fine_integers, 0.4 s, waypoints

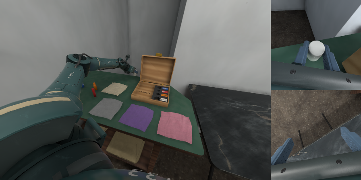R 378 -401 181, 0 0 -100, 0 100 0, 110. L 666 562 74, 81 -2 -58, -3 -100 0, 32. Base. Head 41 35. Camera 95 58 412, 61 54 -58, 66 -75 0
37811,-40138,18057,4,-31411,-6,11000,66615,56222,7350,27834,-434,14333,3164,0,0,0,7203,6194

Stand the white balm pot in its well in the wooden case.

37793,-40138,18069,4,-31416,-5,11000,56113,52687,11450,27844,-325,14331,2720,2,-12,-6,7201,6195
